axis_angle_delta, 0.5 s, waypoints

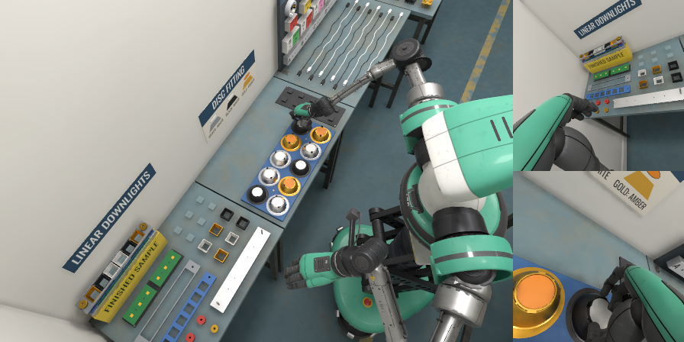R 398 -510 36, 0 0 -100, 72 -70 0, 25, tips 16 19 107, 17 73 108, 6 44 71, -10 41 63, -22 39 57. L 413 220 386, 0 0 -100, -100 0 0, 96, tips 15 12 123, 21 -106 124, 4 -106 125, -13 -107 122, -28 -104 102. Base. Camera 488 451 1318, 7 -49 -87, -100 -2 -7

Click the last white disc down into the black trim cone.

right position: -0.6 -0.4 0.1; rotation: -0.23 -0.55 -0.80 0.2; thumb: 0.0 0.0 0.0; index: 0.0 0.1 0.0; middle: 0.0 0.0 0.3; ring: 0.0 -0.1 0.3; little: 0.1 0.0 0.2
left position: 0.0 0.0 0.0; rotation: -0.39 -0.88 -0.26 0.1
base: 0.0 0.0 0.0
